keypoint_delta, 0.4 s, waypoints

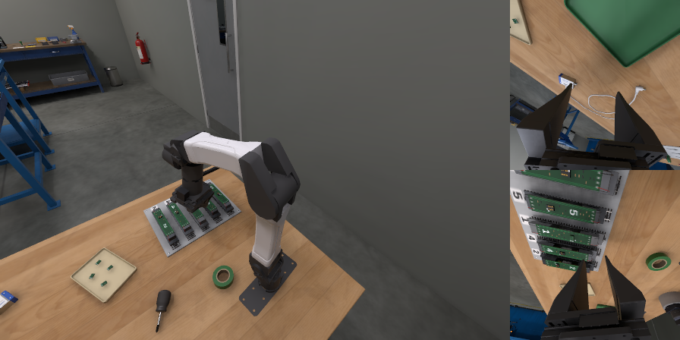R -177 525 479, -17 99 -4, 87 13 -48, 34. L -587 522 33, -22 91 34, -33 26 -91, 75. Camera 1507, 0 63 78, 100 0 0

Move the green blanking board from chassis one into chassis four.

R463530562503501480484488453 L500500500
